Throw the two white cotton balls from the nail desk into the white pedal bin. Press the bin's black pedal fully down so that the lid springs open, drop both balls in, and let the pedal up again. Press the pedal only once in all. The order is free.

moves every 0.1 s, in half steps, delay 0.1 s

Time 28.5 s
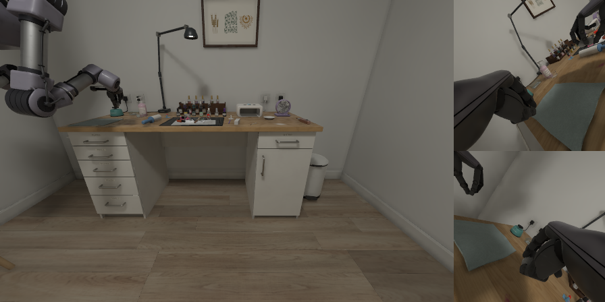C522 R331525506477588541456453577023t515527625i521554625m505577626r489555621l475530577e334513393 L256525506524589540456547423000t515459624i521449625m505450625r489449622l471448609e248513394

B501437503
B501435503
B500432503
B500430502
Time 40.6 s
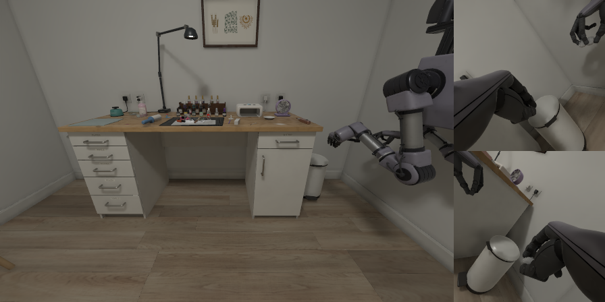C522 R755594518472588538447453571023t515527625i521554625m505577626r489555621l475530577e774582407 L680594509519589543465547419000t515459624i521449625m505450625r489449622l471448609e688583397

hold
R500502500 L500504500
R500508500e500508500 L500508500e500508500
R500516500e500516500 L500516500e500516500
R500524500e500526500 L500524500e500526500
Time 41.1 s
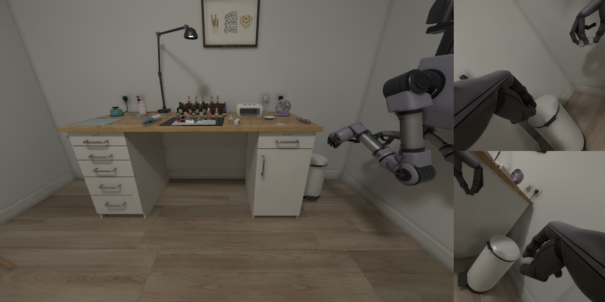C522 R755596518472588538447453571023t515527625i521554625m505577626r489555621l475530577e774583406 L680595509519589543465546419000t515459624i521449625m505450625r489449622l471448609e688583397

R500532500e500534500 L500532500e500534500
R500542500e500542500 L500542500e500542500
R500548500e501544499 L500548500e499544499
R500558500e504544496 L500558500e498544496
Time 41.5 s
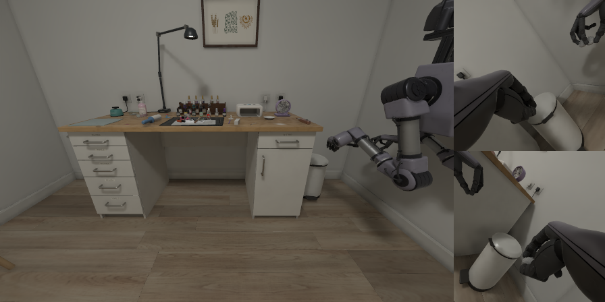C522 R755604518472588538447453571023t515527625i521554625m505577626r489555621l475530577e774592406 L680604509519589543465547419000t515459624i521449625m505451625r489449622l471448609e688592397

R500552500e503542497 L500552500e498542496
R500548500e501542499 L500548500e499542499
R500540500e500542500 L500540500e500542500
R500542500e500542500 L500542500e500542500
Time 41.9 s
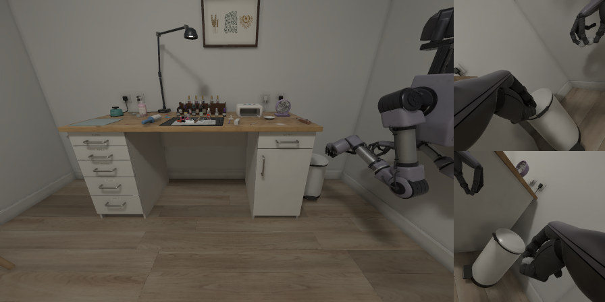C522 R756614518472588538447453571023t515527625i521554625m505577626r489555621l475530577e775598406 L681613509519589543465547419000t515459624i521449625m505450625r489449622l471448609e688599396

R500540500e499542501 L500540500e500542500
R500542500e500542500 L500542500e500542500
R500542500e500544500 L500542500e500544500
R500544500e500544500 L500546500e500544500
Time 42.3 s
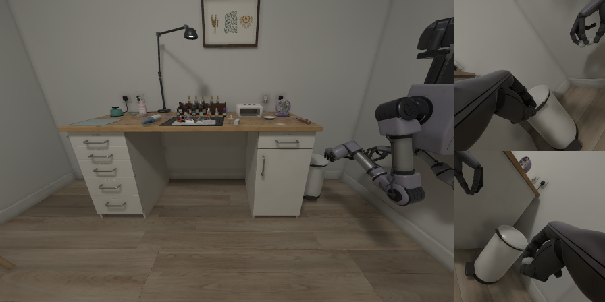C522 R756623518472588538447453571023t515527625i521554625m505577626r489555621l475530577e775609406 L680623509519589543465547419000t515459624i521449625m505450625r489449622l471448609e688610396

R500542500e500544500 L500544500e500544500
R500542500e499544501 L500540500e500544500
R500542500e500544500 L500542500e500544500
R500546500e500544500 L500546500e500544500
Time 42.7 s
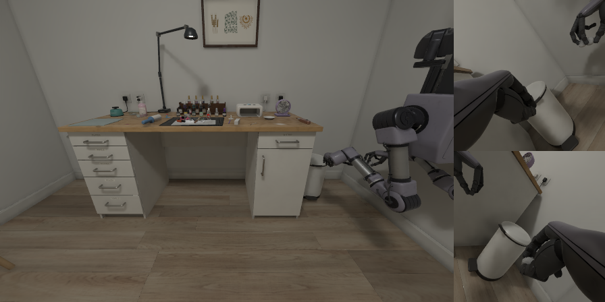C522 R756631518472588538447453571023t515527625i521554625m505577626r489555621l475530577e775616406 L680631509519588543465547419000t515459624i521449625m505450625r489449622l471448609e688616396

R500544500e500544500 L500546500e500546500
R500544500e500544500 L500542500e500544500
R500544500e500542500 L500542500e500544500
R500544500e500542500 L500544500e500542500
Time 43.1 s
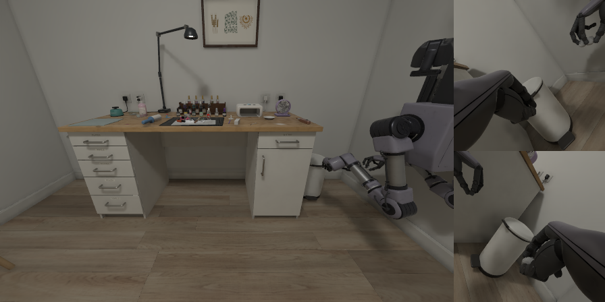C522 R756641518472588538447453571023t515527625i521554625m505577626r489555621l475530577e775626406 L680640509519589543465547419000t515459624i521449625m505450625r489449622l471448609e688626396

R500544500e500544500 L500544500e500544500
R500542500e499544501 L500542500e500544500
R500542500e499544501 L500542500e500544500
R500542500e499544501 L500544500e500544500
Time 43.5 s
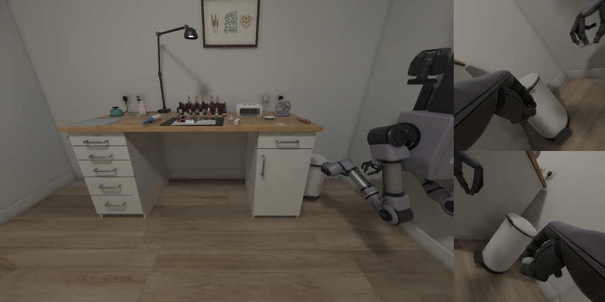C522 R756650518472588538447453571023t515527625i521554625m505577626r489555621l475530577e775635406 L680649509519588543465547419000t515459624i521449625m505450625r489449622l471448609e688635396

R500542500e500544500 L500542500e500544500
R500544500e500544500 L500542500e500544500
R500544500e500544500 L500544500e500544500
R500536500e499542501 L500538500e501542501
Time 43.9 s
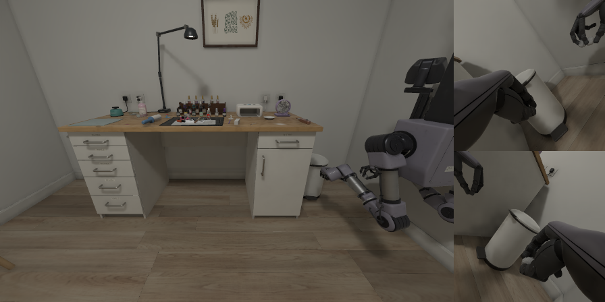C522 R755659518472588538447453571023t515527625i521554625m505577626r489555621l475530577e775644406 L680658509519589543465547419000t515459624i521449625m505450625r489449622l471448609e688644396

R500530500e496544504 L500530500e503544506
R500522500e496532504 L500520500e503532506
R500512500e499516501 L500512500e501516501
hold
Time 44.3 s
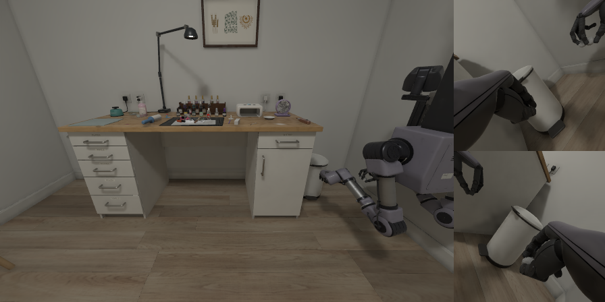C522 R755664518472588538448453571023t515527625i521554625m505577626r489555621l475530577e774652407 L680664509518589543465547419000t515459624i521449625m505450625r489449622l471448609e688652397

R500502500
hold
hold
R493500505500496500500 L500508506
R486496512499490501500 L502518510
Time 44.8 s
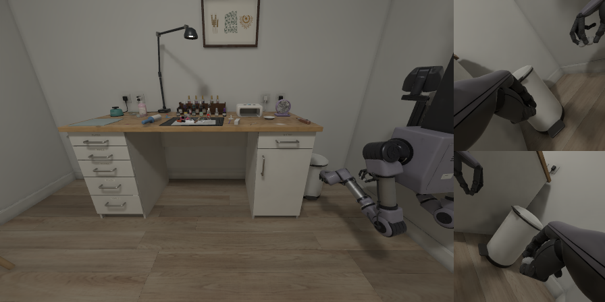C522 R755664518472588538447453570023t515527625i521554625m505577626r489555621l475530577e774653407 L680665509519589543465546419000t515459624i521449625m505450625r489449622l471448609e688653397

R474492523497482503500 L505534518503500500500
R462486533497474506500 L507548525504500498500
R454482539496468507500 L507562534506500500500
R451482539496466507500 L505568539506500500500
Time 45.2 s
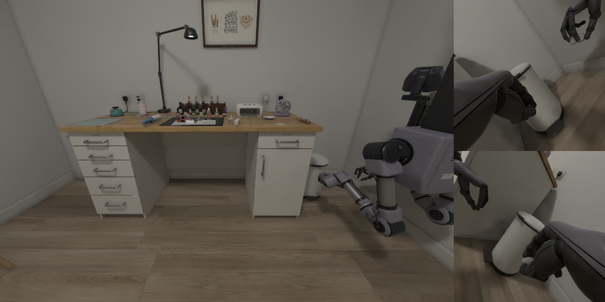C522 R749662523465588532439452563023t515527625i521554625m505577626r489555621l475530577e776655416 L682672513519588544465548419000t515459624i521449625m505450625r489449622l471448609e688653398

R452478541496466507500 L504574544506500500500
R455476538495466506500 L502574542503498500500
R459470536495464506500 L501574544503496500500
R465466536497464506500 L499570545503494500500
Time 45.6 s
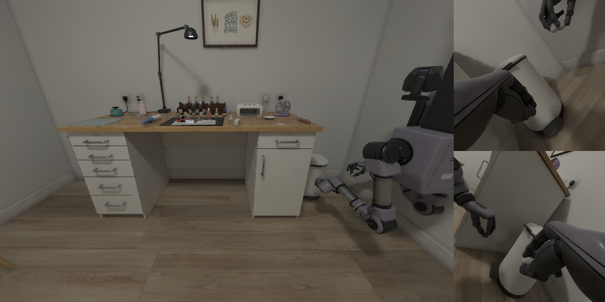C522 R739658530455587519427452548023t515527625i521554625m505577626r489555621l475530577e778657435 L682687522519586547466550421000t515459624i521449625m505450625r489449622l471448609e685655403

R472462534500464503500 L498570547503494503500
R475456531501464501500 L495570550502494504500
R479452529503464500500 L493568550500492503500
R483450528501466499500 L490564547499492504500
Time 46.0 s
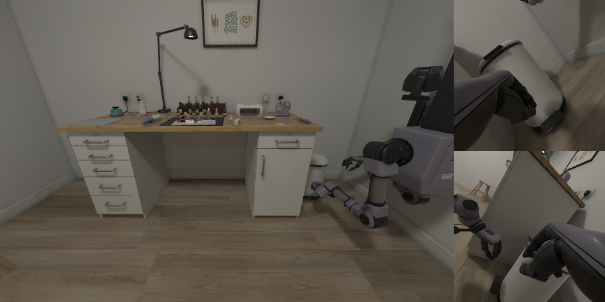C522 R733649536450586506418450528023t515527625i521554625m505577626r489555621l475530577e780655454 L682702532516586549468551420000t515459624i521449625m505450625r489449622l471448609e683656412

R486450525500466500500 L491558543499492504500
R487456520501470501500 L492550539499494504500
R491466516501476501500 L494538527500494503500
R495478509500486500500 L497522516
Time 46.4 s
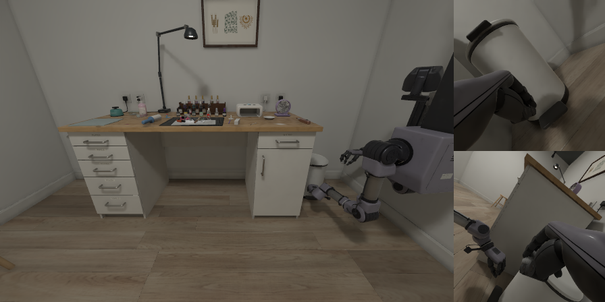C522 R730640541450587496414450508023t515527625i521554625m505577626r489555621l475530577e780649472 L680713542512586549471550418000t515459624i521449625m505450625r489449622l471448609e681657423

R497490503500494500500 L497510503499498501500
L499504499
hold
hold
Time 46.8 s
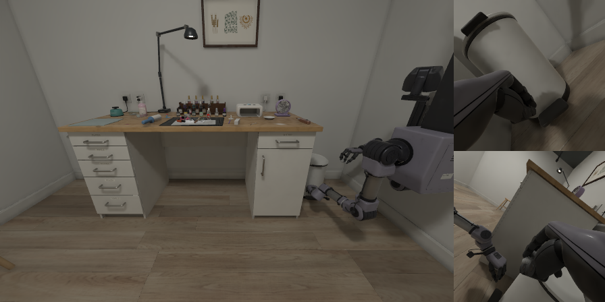C522 R729638542450587494413450504023t515527625i521554625m505577626r489555621l475530577e779647477 L679715543510587549472550418000t515459624i521449625m505450625r489449622l471448609e681657426

L510508509
L521518519
L536532532
L546540542
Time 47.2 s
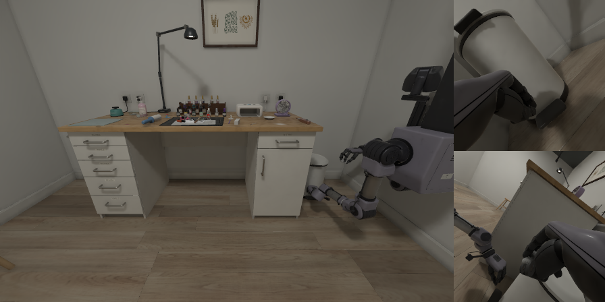C522 R729638542450587494413450504023t515527625i521554625m505577626r489555621l475530577e779647476 L683719546510587549472550418000t515459624i521449625m505450625r489449622l471448609e682657430

L539542535
L524540521
L508538510
L502538504501502501500
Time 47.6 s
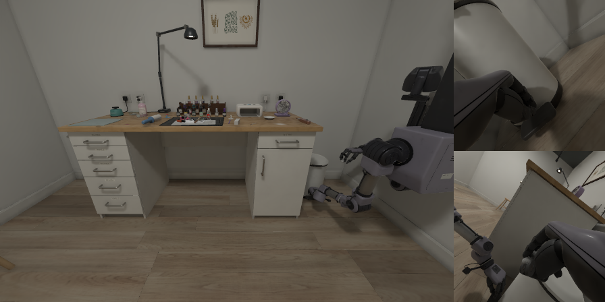C522 R730638542450587494413450504023t515527625i521554625m505577626r489555621l475530577e779647476 L689727551510587549472550418000t515459624i521449625m505450625r489449622l471448609e683655438

L500532500
L500524500500500500500
L500528497t502486495i499511496m500504497
L503532497t504476488i498519492m500509495
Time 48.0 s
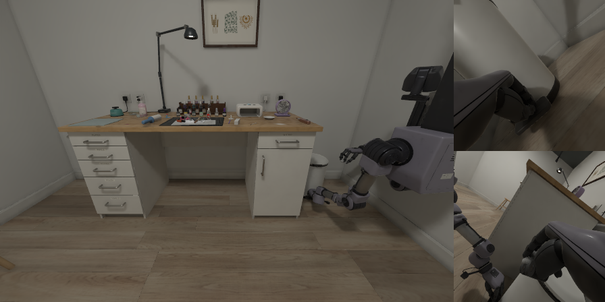C522 R729638542450586494413450504023t515527625i521554625m505577626r489555621l475530577e779647476 L689732552510586550472550418000t515453622i521446626m505449626r489449622l471448609e679655443

L503532497t505472484i498523489m500511494
L503534497i498524488
L503532494
L501530493i498523489
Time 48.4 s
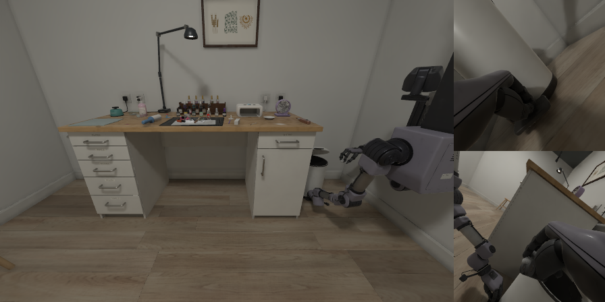C522 R729638542450586494413450504023t515527625i521554625m505577626r489555621l475530577e779647476 L689735552510586550472551419000t514451621i521447626m505450624r489449622l471448609e677654446

L501526493
L501522493
hold
L501510493
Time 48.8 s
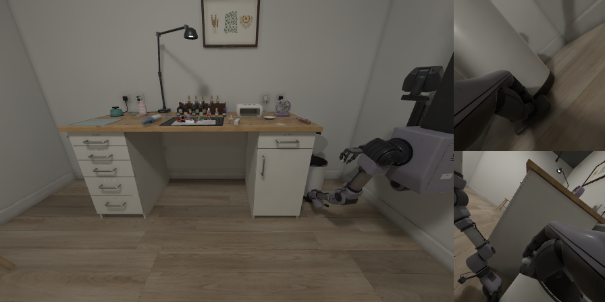C522 R729638542450586494413450504023t515527625i521554625m505577626r489555621l475530577e779647476 L689739553510586550472551419000t514451621i521447626m505449624r489449622l471448609e673653451

hold
hold
R493500510
R486502525
R471500547
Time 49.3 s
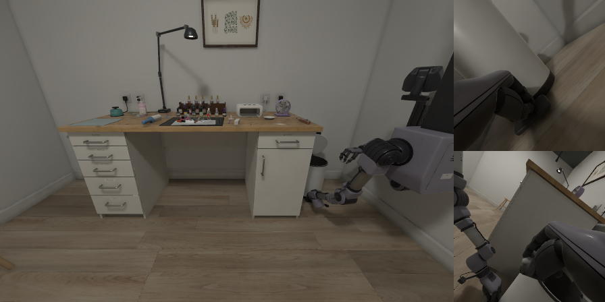C522 R728638543450586494413450504023t515527625i521554625m505577626r489555621l475530577e778646478 L689738552510586550472551419000t514451621i521447626m505449625r489449622l471448609e673653451

R458500567
R446500578
R438500581
R429502573
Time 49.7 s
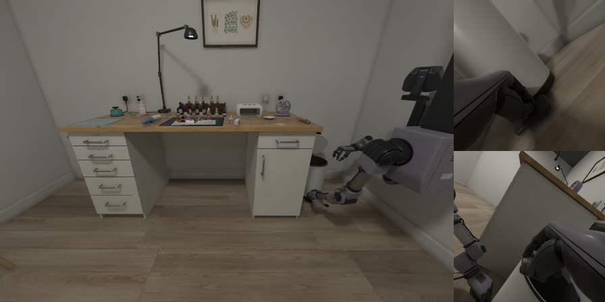C522 R721638555450586493413450504023t515527625i521554625m505577626r489555621l475530577e771639487 L689738552510586550472551419000t514451621i521447626m505449624r489449622l471448609e673653451

R423506565
R424526558
R433546553
R448568545
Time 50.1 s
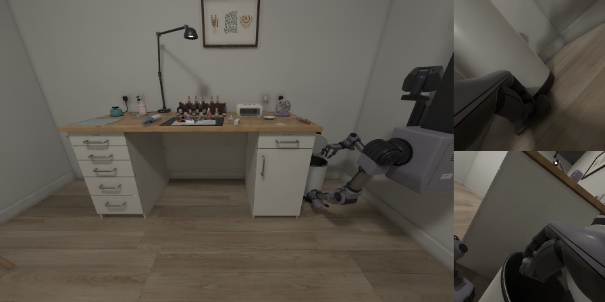C522 R705640570450586493413450504023t515527625i521554625m505577626r489555621l475530577e761627497 L689739553510586550472551419000t514451621i521447626m505449624r489449622l471448609e673653451

R465572536
R480562522501502499500
R488538513
R495520506
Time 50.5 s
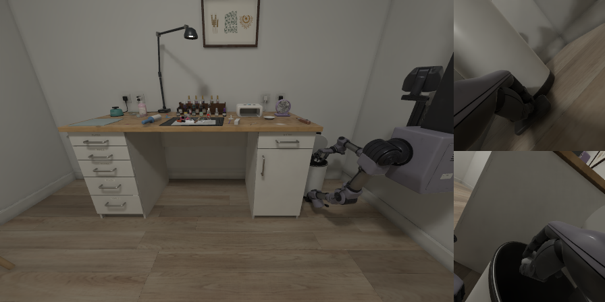C522 R697653577450586493413450504023t515527625i521554625m505577626r489555621l475530577e758615505 L689738553510586550472551419000t514451621i521447626m505450624r489449622l471448609e673653451

hold
hold
hold
Rt500485499m500513500r501486493
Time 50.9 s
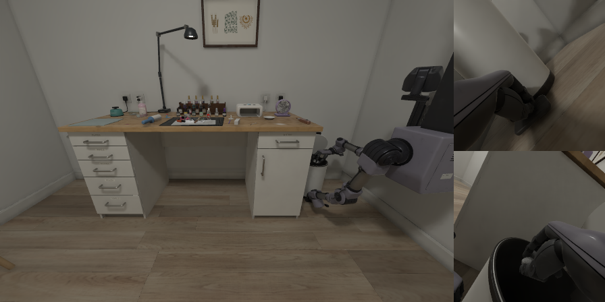C522 R696656578451587494413451504023t515527625i521554625m505577626r489555621l475530577e758613506 L689738553510586550472551419000t514451621i521447626m505449624r489449622l471448609e673653451

Rt501472500m500516502
Rm500516501r501487492
Rm500516500r501488491
Rt500492499m500516499r501488490
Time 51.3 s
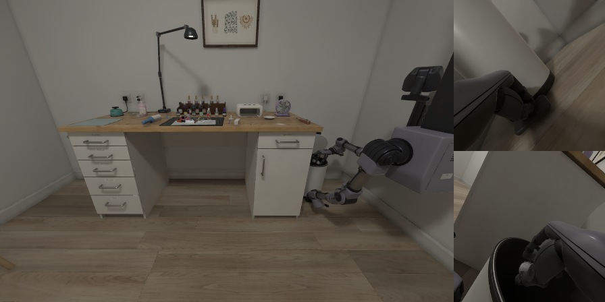C522 R696656578451587494413451504054t515504625i521554625m505591627r490541615l475530577e758613506 L689738553510586550472551419000t514451621i521447626m505449624r489449622l471448609e673653451

Rm500516498r501489490
Rr500493492
Rr500496493
Rr500498494
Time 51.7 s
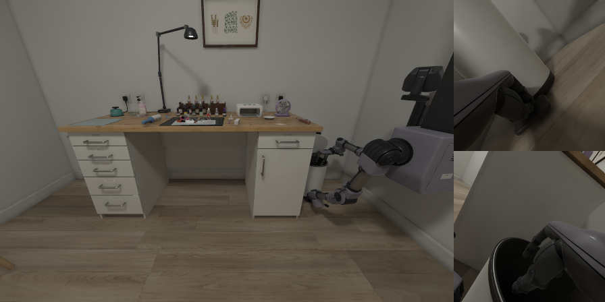C522 R696656578451587494413451504070t515497625i521555625m505610625r491528603l475530577e758613506 L689738553510586550472551419000t514451621i521447626m505449624r489449622l471448609e673653451

Rr500498495
Rr500499495
Rr500499495
R501500499r500500495
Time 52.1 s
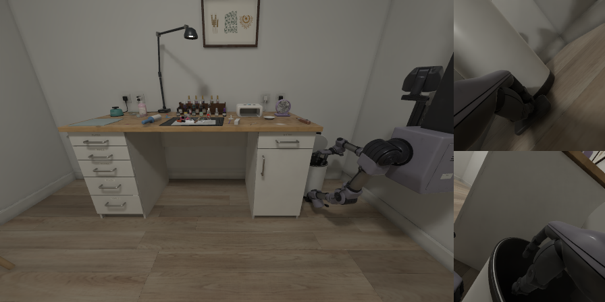C522 R696656578451587494413451504072t515496624i521555625m505611625r491526595l475530577e758613506 L689738553510586550472551419000t514451621i521447626m505449624r489449622l471448609e673653451

R505490494r500500495
R512474489r500500495
R519450479r500500495
R530434470r500500495
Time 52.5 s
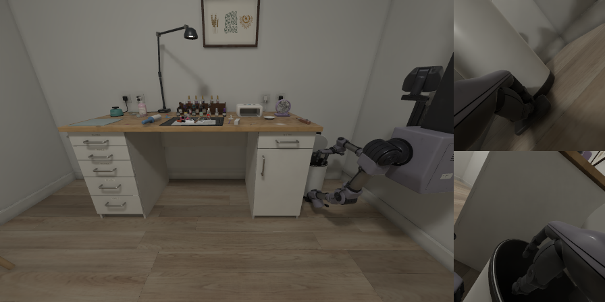C522 R698652577451587494413451504072t515496624i521555625m505611625r490525588l475530577e758618503 L689738552510586550472551419000t514451621i521447626m505449624r489449622l471448609e673653451

R546432458r500500495
R563442449r500501495
R573466440r500501496
R580488435r500501496
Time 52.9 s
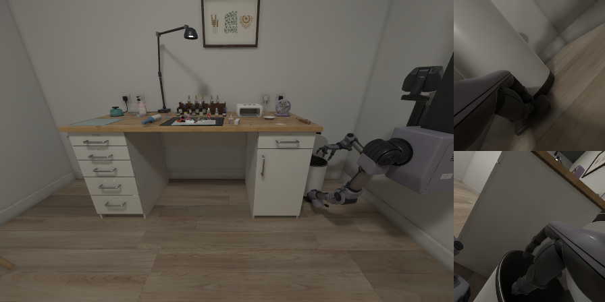C522 R706640570451587495413451504072t515496624i521555625m505611625r490526583l475530577e761627496 L689738553510586550472551419000t514451621i521447626m505449624r489449622l471448609e673653451

R578500425499498501500r500501496
R569500417r500501496
R560500416r500502496 L502504491
R551502420r500502496 L501498493
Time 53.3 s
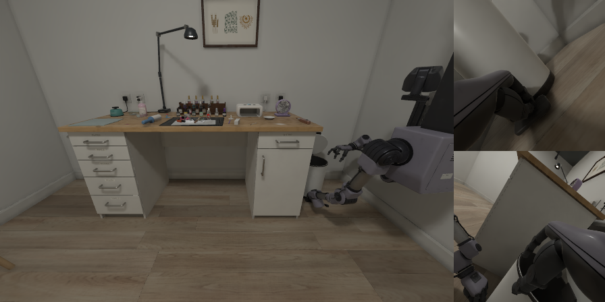C522 R723637553450587495413451504072t515496624i521555625m505611625r490527577l475530577e773642482 L689738553510586550472551419000t514451621i521447626m505449624r489449622l471448609e674653450

R538502437r500502496 L503492494
R525502458r500502496 L501488499
R510500482r500502496 L500486500
R503500497r500502496 L499486504
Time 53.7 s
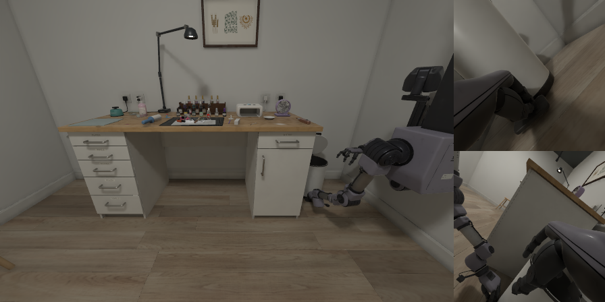C522 R730638541450587495413451504072t515496624i521555625m505611625r490530571l475530577e780647476 L689737551510587549472550418000t514451621i521447626m505450625r489449622l471448609e676654447

Rr500502496 L499486504
L499488501
L500490497t504480489i498519492m500508496
L501490499t503488493i499513494m500505497
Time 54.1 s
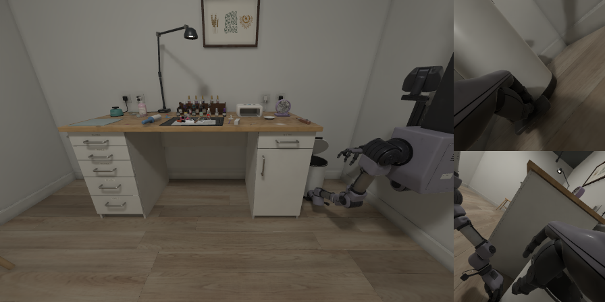C522 R730637541450587494413450504072t515496624i521555625m505611625r489532567l475530577e780647476 L689734552510587549472550418000t514451621i521447626m505450625r489449622l471448609e678654445

L501492499t501496497i499508497m500503499
L500492500t500505500i500503499m500500501
L500494500t502492496i499510496m500503498
L500492500t504478489i499517492m500507496
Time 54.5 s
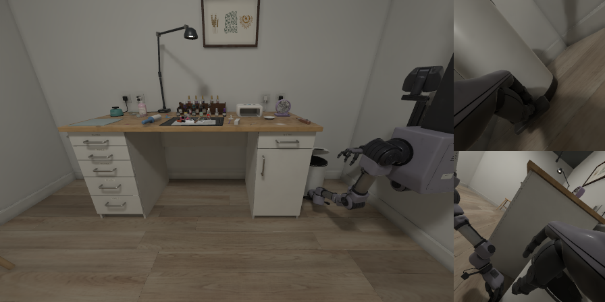C522 R730638541450587494413450504072t515496624i521555625m505611625r489532567l475530577e780647476 L689733552510587549472550418000t514454621i521447626m505450625r489449622l471448609e679655444

L501486499t505471484i498521490m500509495
L500478497m500509495
L501474496
L500476494t506473485i498521489
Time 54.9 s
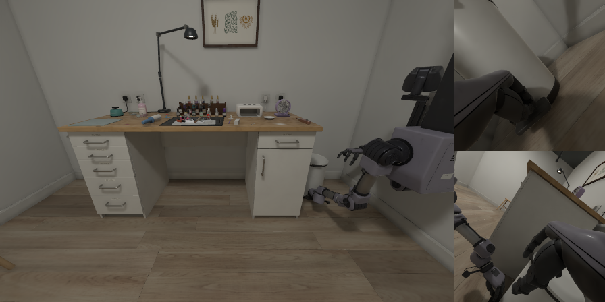C522 R730638541450587494413450504072t515496624i521555625m505611625r489532567l475530577e780647476 L689730551510587549472550418000t514452621i521448626m505450625r489449622l471448609e681655441

L500484497t505477486i498519491m500508495
L499494499t503484492i499514494m500506497
Lt502493496i499509497m500503499
Lt501501499i500504499m500501500
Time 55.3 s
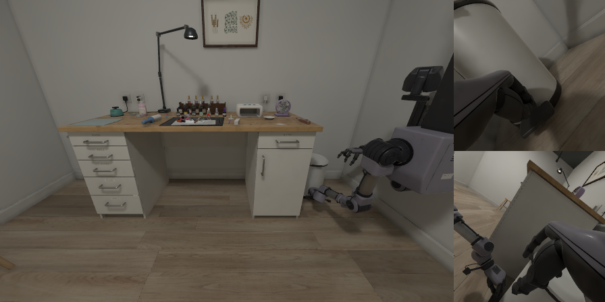C522 R730638541450587494413450504072t515496624i521555625m505611625r489532567l475530577e780647476 L689726551510587549472550418000t514452621i521448626m505450625r489449622l471448609e683655438

L500498500t500506501i500502500m500499501
L494492495t499511501i500495501m500492501r499494501l499494501
L488482486t499522502i502482502m500479503r499486501l497485501
L477464474t499528501i502476501m500474500r498476500l496481500
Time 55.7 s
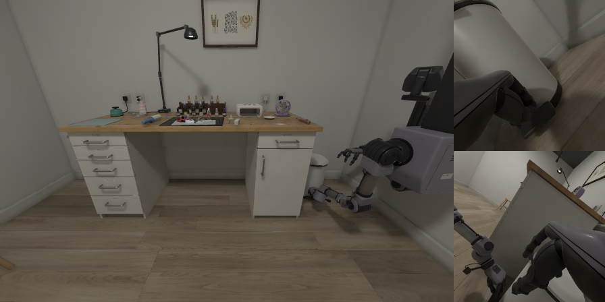C522 R730638541450587494413450504072t515496624i521555625m505611625r489532567l475530577e780647476 L688725550510587549472550418000t514460622i521446627m505446626r489446622l470445610e683656436

L470450462t500522501i502479500m500480500l496481499
L464442457i501488498m500490498r499489499
L465444458t501504501i500496499r500495499
L473454470t501500501i500499499
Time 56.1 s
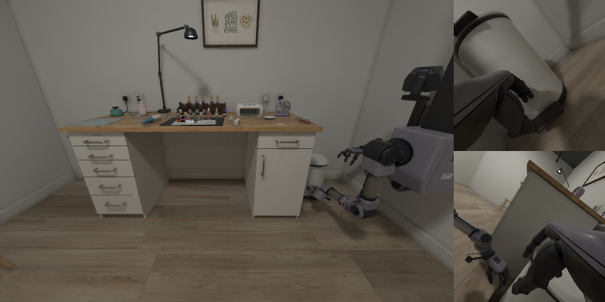C522 R730638541450587494413450504072t515496624i521555625m505611625r489532567l475530577e780647476 L683716544510587549472550418047t513484623i523423627m505423627r487425622l466425610e683657427

L484470482r500498500l500499500
L493486493i500501499
hold
R500500500
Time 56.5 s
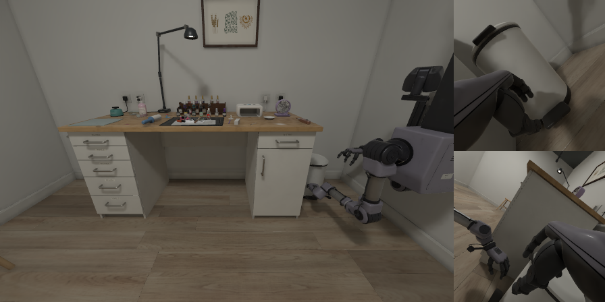C522 R730638541450587494413450504072t515496624i521555625m505611625r489532567l475530577e780647476 L679709539510587549472550418047t514484624i523422626m505422626r487423622l466423609e682657420

Lt501499501m500501500
hold
hold
hold
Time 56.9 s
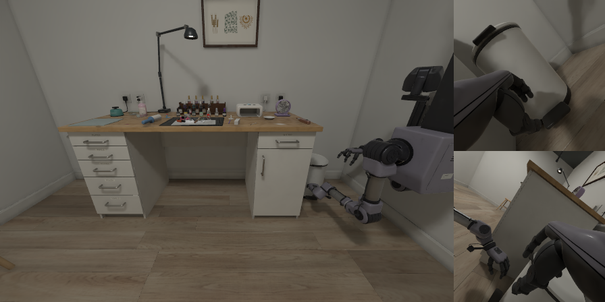C522 R730638541450587494413450504072t515496624i521555625m505611625r489532567l475530577e780647476 L679709539510587549472550418046t515484625i523423625m505423626r487423622l466423609e682657420

hold
hold
hold
hold
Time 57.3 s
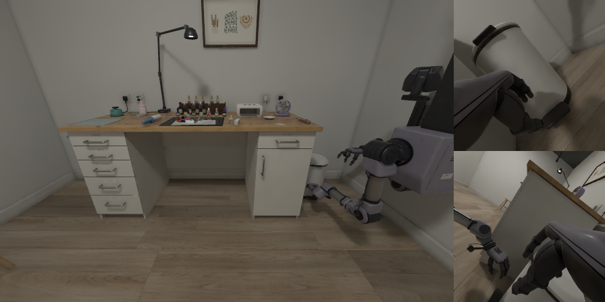C522 R730638541450587494413450504072t515496624i521555625m505611625r489532567l475530577e780647476 L679709539510587549472550418046t515483625i523423625m505423626r487423622l466423609e682657420

done
